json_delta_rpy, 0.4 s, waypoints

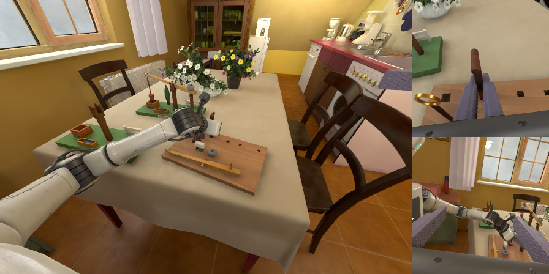R 375 -113 355, -1 100 -7, 100 1 -1, 128. L 662 226 58, 82 2 -57, 3 -100 0, 10. Base. Camera 150 35 418, 73 32 -60, 40 -92 0

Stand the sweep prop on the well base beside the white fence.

{"right": {"position": {"x": -0.1, "y": 0.0, "z": 0.0}}, "left": {"position": {"x": -8.8, "y": -3.3, "z": 62.0}, "rotation": {"roll": -0.1, "pitch": 0.1, "yaw": 0.5}, "grip": 0.00}, "base": {"forward": -0.1, "left": 0.0, "turn_left": 0.0}}
